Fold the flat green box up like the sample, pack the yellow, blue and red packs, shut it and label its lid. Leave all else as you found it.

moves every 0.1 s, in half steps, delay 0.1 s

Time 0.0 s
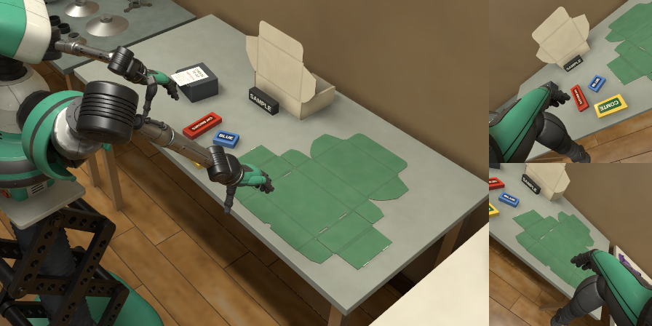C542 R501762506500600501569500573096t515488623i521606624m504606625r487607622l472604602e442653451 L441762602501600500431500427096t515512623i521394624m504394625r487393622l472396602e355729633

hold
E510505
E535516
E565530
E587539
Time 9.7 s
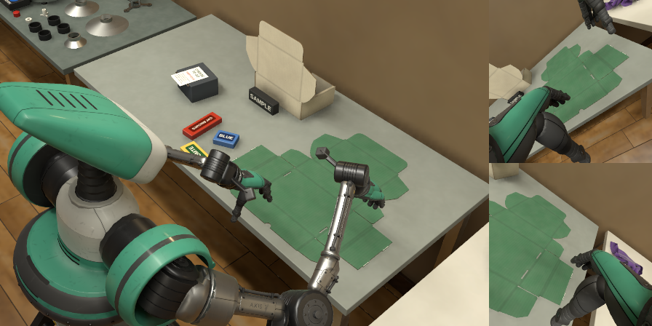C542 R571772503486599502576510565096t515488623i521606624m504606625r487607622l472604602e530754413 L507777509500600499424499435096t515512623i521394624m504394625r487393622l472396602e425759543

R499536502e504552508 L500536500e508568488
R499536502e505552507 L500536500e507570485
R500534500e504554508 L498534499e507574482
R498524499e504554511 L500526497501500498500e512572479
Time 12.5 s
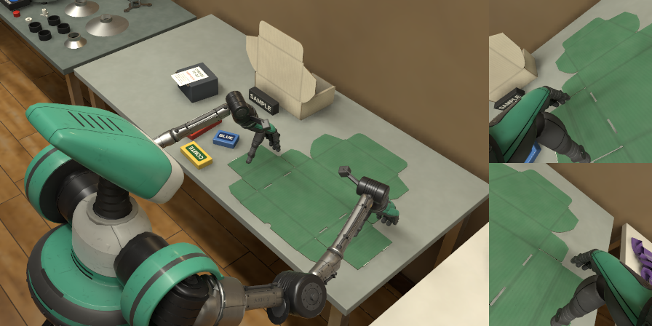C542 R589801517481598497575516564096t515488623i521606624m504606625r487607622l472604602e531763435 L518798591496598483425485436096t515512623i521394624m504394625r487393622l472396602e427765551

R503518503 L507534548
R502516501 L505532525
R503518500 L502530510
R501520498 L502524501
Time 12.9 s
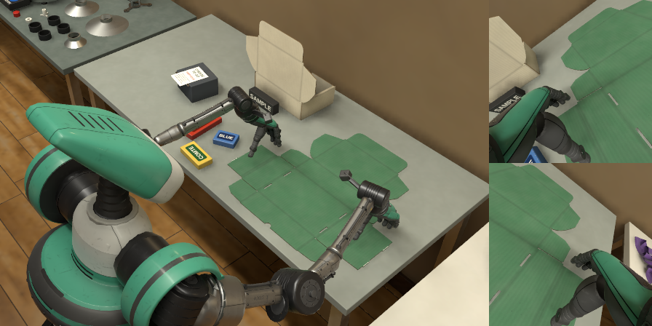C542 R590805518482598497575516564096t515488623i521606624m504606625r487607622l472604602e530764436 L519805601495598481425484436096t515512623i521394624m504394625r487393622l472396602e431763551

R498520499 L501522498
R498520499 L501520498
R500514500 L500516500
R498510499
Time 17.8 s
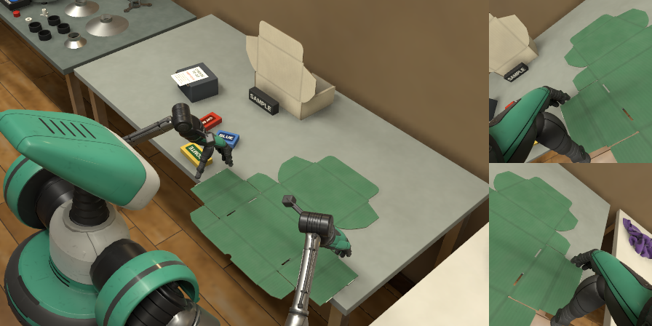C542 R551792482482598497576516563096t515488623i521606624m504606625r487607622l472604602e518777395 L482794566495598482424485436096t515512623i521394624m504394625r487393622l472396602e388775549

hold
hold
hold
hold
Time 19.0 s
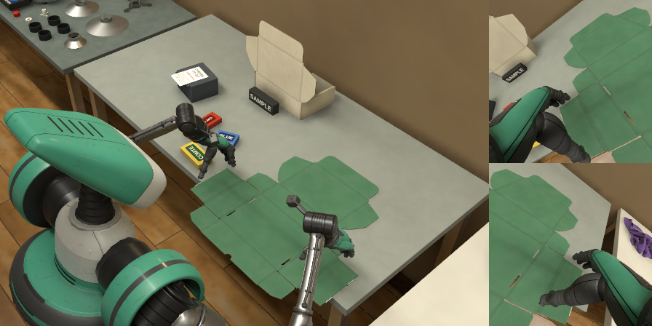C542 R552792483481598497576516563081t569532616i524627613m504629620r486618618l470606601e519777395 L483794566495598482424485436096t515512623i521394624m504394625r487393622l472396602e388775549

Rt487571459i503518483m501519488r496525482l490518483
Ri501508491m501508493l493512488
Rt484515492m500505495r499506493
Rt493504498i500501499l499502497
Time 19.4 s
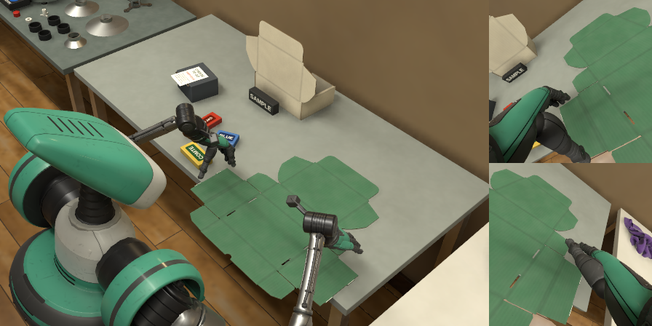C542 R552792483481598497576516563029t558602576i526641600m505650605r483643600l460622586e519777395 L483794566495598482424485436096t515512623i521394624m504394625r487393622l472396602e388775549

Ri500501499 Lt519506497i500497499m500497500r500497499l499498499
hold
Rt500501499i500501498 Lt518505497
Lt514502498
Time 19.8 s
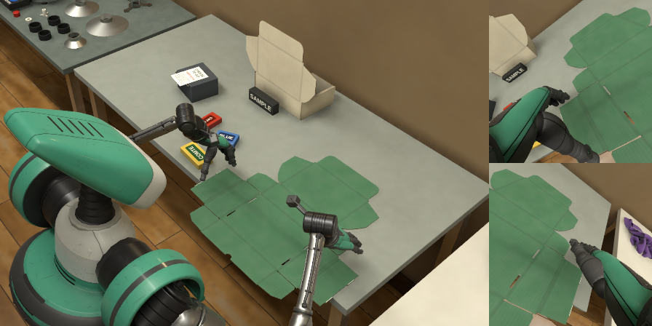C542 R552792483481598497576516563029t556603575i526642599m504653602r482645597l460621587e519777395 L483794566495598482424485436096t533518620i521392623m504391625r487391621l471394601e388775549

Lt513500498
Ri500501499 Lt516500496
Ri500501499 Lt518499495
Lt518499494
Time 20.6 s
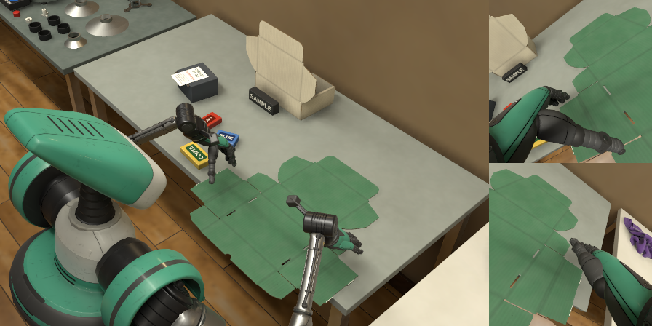C542 R552792483481598497576516563028t556604574i527641600m504653602r482645597l460621587e519777395 L483794566495598482424485436096t575515606i521392623m504391625r487390621l471394601e388775549

Ri500500499 Lt514496491
R492502504501500498500i500501499 L499498502498500499500t512497492
R477508512504498495500i500502497 L499494504494502492500t513496489
R456516521506494492500 L498490509489502485500t514495487
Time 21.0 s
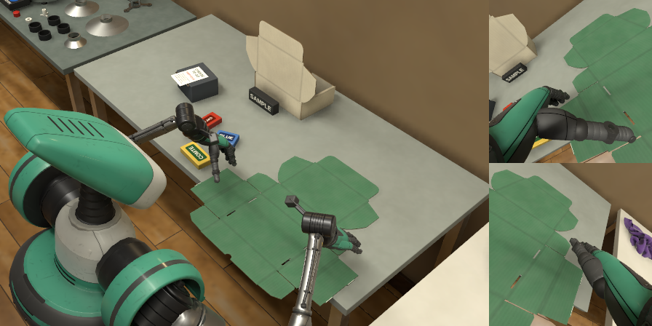C542 R550793484483598498576514564029t556604574i527643598m504653602r482645597l460622587e518778395 L483793567497598480424485437096t591511595i521392623m504391625r487390621l471394601e388775549

R438522531509492486500 L494484513484504482500t513495487
R424528538511490483500i500499500 L494482516479504478500t511495487
R412532544513488482500i500499500 L493480518478504474500t511493486
R408536545514488480500i501503496 L493478520477504471500t510493486
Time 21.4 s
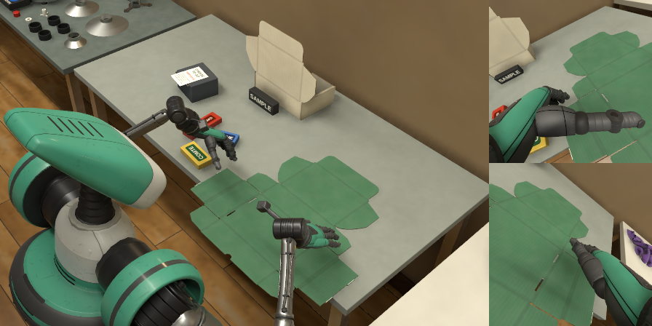C542 R535799492494600505572501570027t556604574i526639602m504653602r482645597l460622587e512784394 L482790569512593466420490441096t607504579i521392623m504391625r487390621l471394601e383776547

R406536547515488482500 L493478520477506471500t508494487
R406536547515488482500 L495480519476506472500t508493485
R408536545514488480500 L495480519475504471500t507493484
R410540545514488480500i500503496 L496480517475504471500t506493486
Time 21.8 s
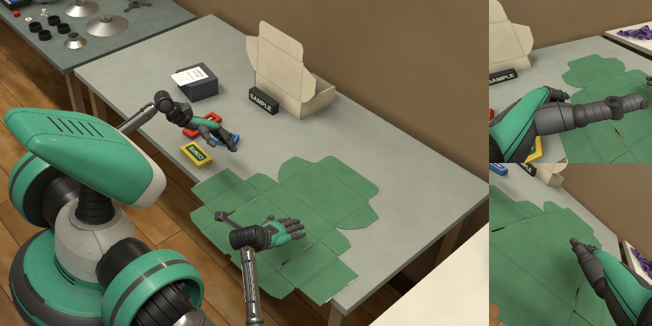C542 R515807503508598516564482575028t556604574i527641601m504653602r482645597l460622587e504791395 L482785573530581450416498446089t618495560i521392623m504391625r487390621l471394601e380779545

R416542545515490482500e460526511 L496480517476506472500t505492485
R431548539515492482500i500499500e464522506 L497482519475504474500t504493485
R453554534517492483500i500503496 L500484518475502477500t503494489
R474554525514494486500 L505490519474498481500t501497494
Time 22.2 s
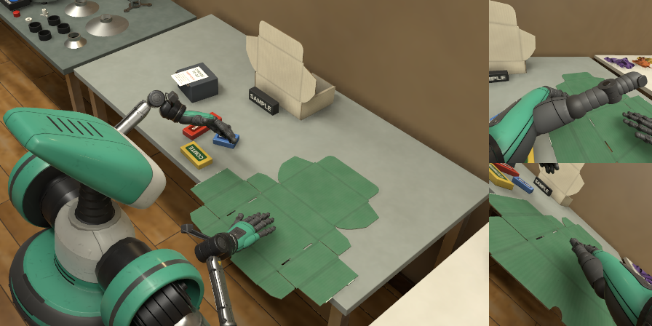C542 R501818512520594528556465576027t556604574i526639603m504653602r483645597l460622587e495796397 L482780577543563435415505448080t623486542i521392623m504391625r487390621l471394601e383782542

R492546516512498489500 L509492520473492488500
R502538510508500494500 L513496519471488494500
R502528504505500497500i500499500 L517498520469484500500
R502522501504498498500i500503496 L520502519466482503500
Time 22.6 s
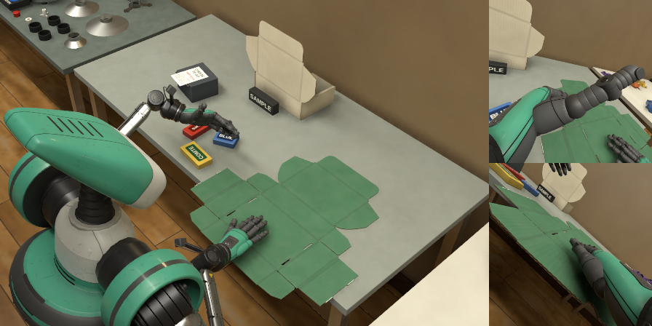C542 R500826515525590534553457574028t556604574i526640601m504653602r483645597l460622587e491798396 L485778581552545427419497441079t623485539i521392623m504391625r487390621l471394601e387783542

R501520498 L520504519468482504500
R501518498 L519502518469482503500
R501510498500502500500i501502496 L519504518469482503500
L520504519468482504500
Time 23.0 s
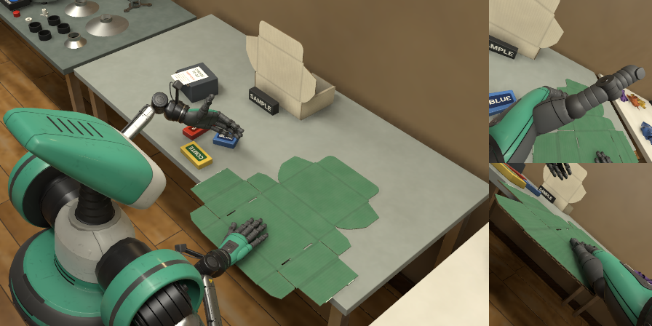C542 R500829515526589537552455573029t556604574i526643598m504654602r483645597l460622587e490798395 L489778585561528426428480433079t623485539i521392623m504391625r487390621l471394601e390783541

Ri501501498 L520504519466482503500
R502504501i501501497 L522502518466482503500
Ri500501497 L520502517468482504500
Ri500501497l500501499 L519502518469482503500
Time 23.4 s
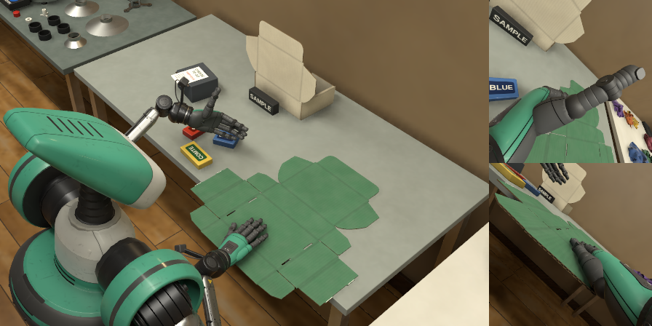C542 R500829515526589537552455573030t556604574i527644597m504654601r483645597l460622586e490798395 L494778589570511430438461432079t623485539i521392623m504391625r487390621l471394601e394784541

Ri500500497 L520504519469480503500
Rm501499501l500501498 L522502518468482504500
Rr500499502l500502498 L520502517468482504500
R501502498i501501497 L520502517468482504500
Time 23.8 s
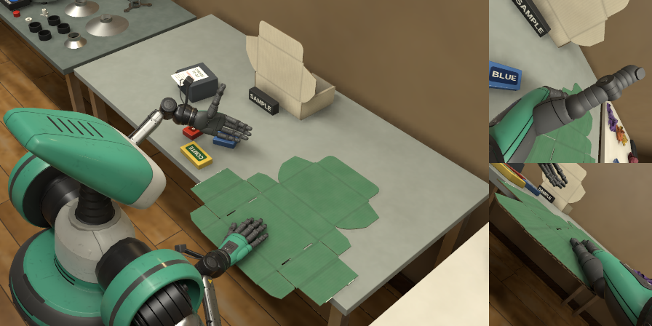C542 R500829515526589536552455573030t556604574i527644594m505654601r482645597l461622586e490798395 L499779594579497439449443436079t623485539i521392623m504391625r487390621l471394601e396784541

Rt499500501i500499502m500498502r500499501l499501499 L520502517468482504500
Ri500499503l499501498 L520502517468482504500
L520502517469482503500
L518500515469482503500
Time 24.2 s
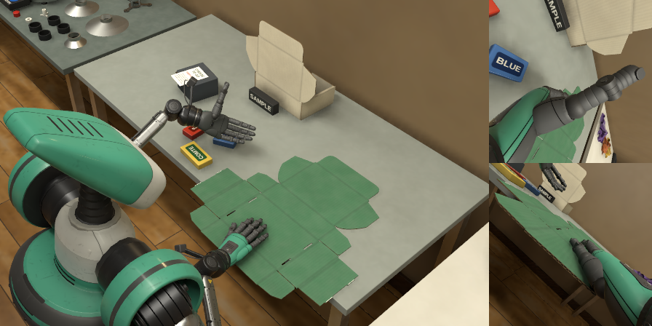C542 R500829515526589536552455573030t556604574i527644596m504654601r482645597l460622586e490798395 L503779598587485453458427445079t623485539i521392623m504391625r487390621l471394601e399784540

Rr500499502l500501499 L518500513469482503500
Rt501499500i500499502m500498502 L517500511475486502500
L514500509482490503500
Rt500499500l500502498 L508500506489492501500
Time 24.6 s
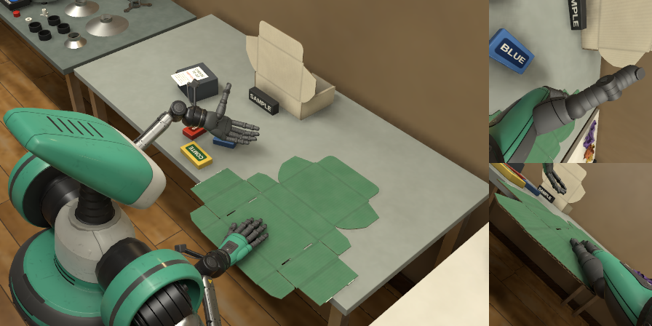C542 R500829515526589536552455573030t556604574i527644596m504653601r483645598l460623585e490798395 L507779601592479466465417456079t623485539i521392623m504391625r487390621l471394601e401784540

Rt499500500i500500501m500498503r499500500 L503500503494496501500
Rt502499500
Rt504499500r499500499
Ri499499501r500499500
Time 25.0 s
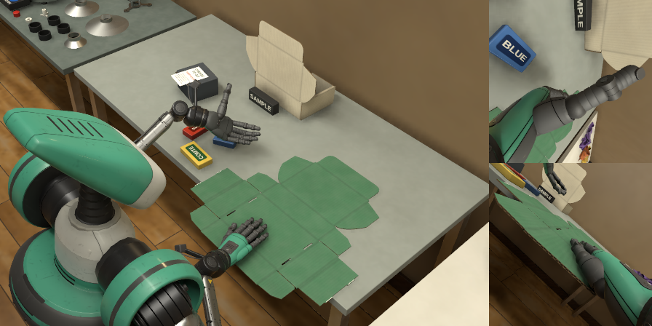C542 R500829515526589536552455573031t556603574i527644596m504654602r482645597l460624585e490798395 L507779601592478468466416458079t623485539i521392623m504391625r487390621l471394601e402784540

R504506501503500497500m500498502
R509514505513500485500t499501500i499500500
R512520507519500474500t497501500i500501499e484506494
R512520510520500473500t495502501i500499500r500501500
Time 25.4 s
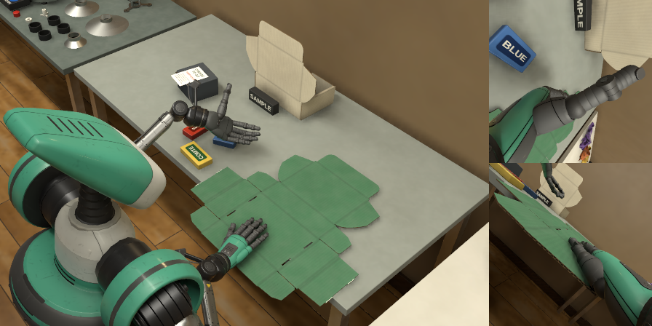C542 R502831516535583544547444568030t558603574i526644596m505653603r482644597l460624585e488799394 L507779601592479468466416458079t623485539i521392623m504391625r487390621l471394601e402784540

R514518512522500474500t498500501i500499501
R512516510520500475500t497501501i501500500m500499501
R511514509518500478500 L515506497496502499500
R511510509515500482500t498500500 L547520490487506497500
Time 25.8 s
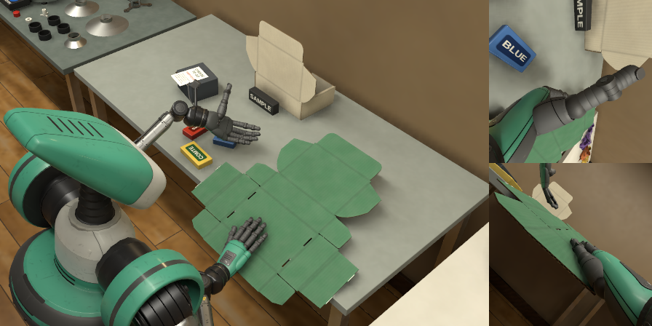C542 R505833519549567555535427558029t555604575i527644596m504653603r482645597l460624585e485800395 L508779601592478468465416459079t623485539i521392623m504391625r487390621l471394601e403783540

R509508508512500486500t499500500i500499500 L575532482477508496500
R506504505506500492500m501500500 L585534479474508497500
Rt499500500m501500500 L580526473481506497500
Rt502500500 L574512458491506498500
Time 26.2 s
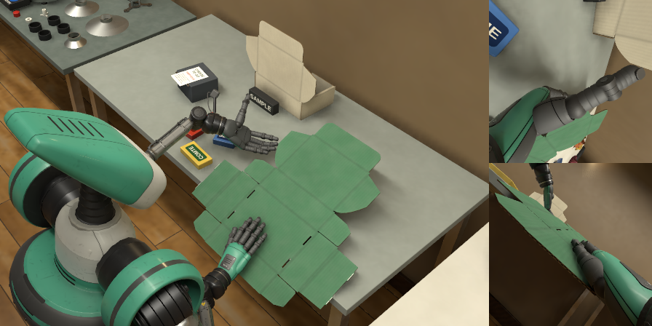C542 R507834520553560559530421554028t553605574i527643596m505653602r482645597l460624585e485801397 L525786596589470466461411475079t623485539i521392623m504391625r487390621l471394601e418778540

Rm499500500 L572502445497504500500
L571498442500504503500
R500498497495500506500t501499500m500501500 L559504448503504500500
R494492492486502517500 L533510460507504498500
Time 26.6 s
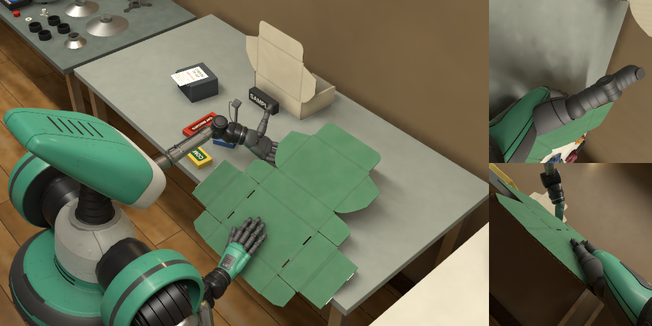C542 R506834520552562558531422555029t555604574i527643596m504653602r482645597l460624585e485801396 L540786585588469463459412477079t623485539i521392623m504391625r487390621l471394601e427776536

R489488488480502525500 L509510474513504497500
R486486488477500528500t499500500m500499500 L496496486514506496500
R486484488477500528500t501500500i499499502m500500499r500501499 L492484488514506496500
R488486490475500526500m500501499e519494503 L491480490515506494500i501499500
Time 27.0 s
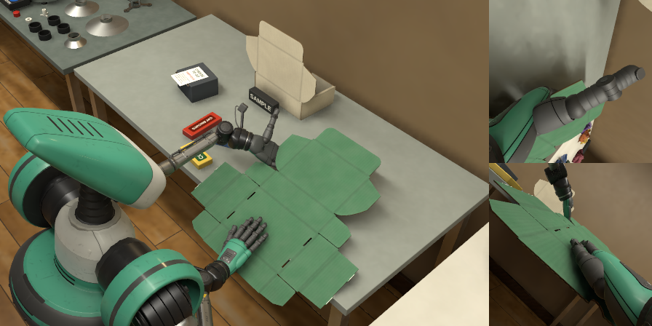C542 R503831517539579547544439566031t555604574i527644596m504655599r482646596l460624585e484800393 L540786580585471457456415470079t623485539i521392623m504391625r487390621l471394601e426778534

R489490491477500525500t501500500i500500501m500498503r501500499e525494508 L489478488518508494500
R492494494479500522500r501499501 L485476487519508493500
R495500496483500517500i500499502m500494506r501498502 L482474485520508491500i500498499
Ri500498502m500494507r501497503 L480470481526512488500
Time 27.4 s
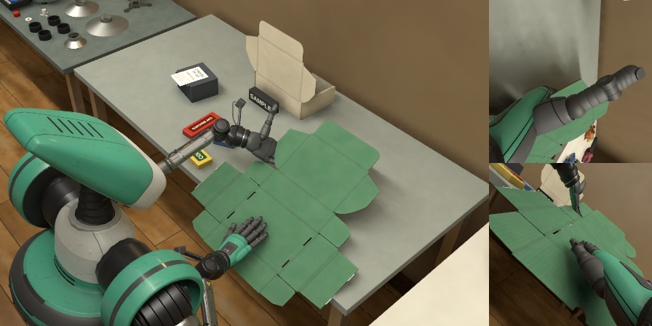C542 R500828515527589537552454572032t556604574i527645596m504658597r482648594l460624585e488800394 L537781576581473448450423461079t623485539i522392623m504391625r487390621l471394601e423781534

R501510498i500498502m500493508r501497503 L477470478529512487500i499496498
Ri500496504m500495506r501496503 L472472477530512489500i499493497
Ri500500499m500494507r501497502 L471474476532512490500
Rm500493507r501496503 L469476474532514490500i499493496
